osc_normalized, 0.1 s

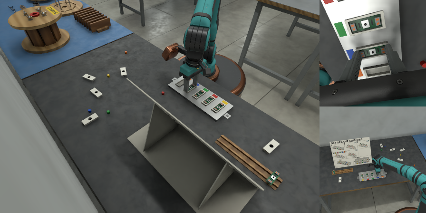R 514 381 31, 0 0 -100, 99 15 0, 47. Base. Camera 987 882 636, -35 -57 -74, -84 54 -1

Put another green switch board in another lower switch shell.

[0.001, 0.002, 0.000, 0.000, 0.000, 0.000, -0.06, 0.000, 0.000, 0.000]
